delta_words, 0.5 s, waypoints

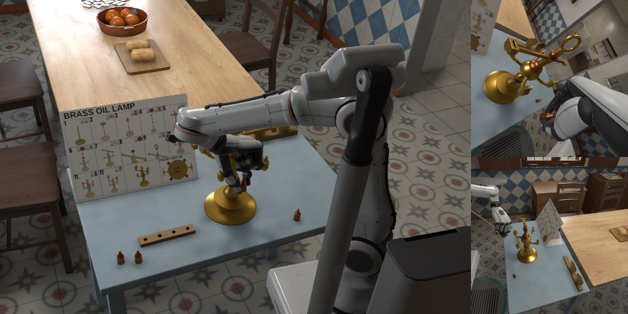R 72 979 1136, 29 94 -16, 56 -3 83, 6, tips 22 48 176, 22 85 178, 9 65 89, -14 61 80, -31 59 72. Camera 1975, 3 62 79, 100 -5 0

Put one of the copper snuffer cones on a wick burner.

R left 57 up 53 away 62 cw 9 close 6t501509498i501492498m500500500r501500500l501500500
